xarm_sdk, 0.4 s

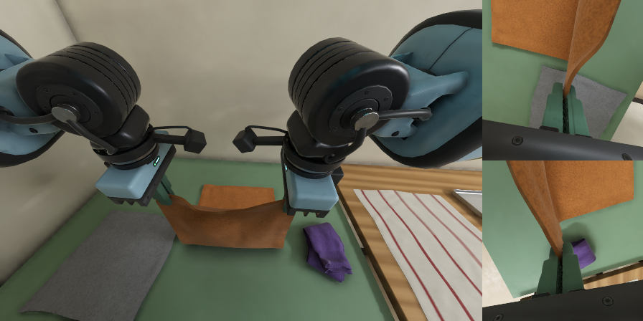R 383 -87 1078, 16 -2 -99, 98 -8 17, 3. L 402 146 1074, 16 -1 -99, -98 9 -16, 3. Base. Head 0 38. Camera 200 0 1324, 79 0 -62, 0 -100 0
right.set_servo_cartesian([383.2, -87.1, 1078.1, 170.5, 0.3, 85.0])
right.set_gripper_position(22)
left.set_servo_cartesian([402.3, 146.0, 1074.4, -170.6, 0.4, -95.4])
left.set_gripper_position(22)
base.move(0.0, 0.0, 0.0)
head.move(0.1, 38.1)

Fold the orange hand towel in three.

right.set_servo_cartesian([314.5, -81.7, 1007.1, 184.7, 0.2, 85.1])
right.set_gripper_position(0)
left.set_servo_cartesian([333.8, 152.5, 1004.1, -184.7, 0.0, -95.4])
left.set_gripper_position(0)
base.move(-0.1, 0.0, 0.0)
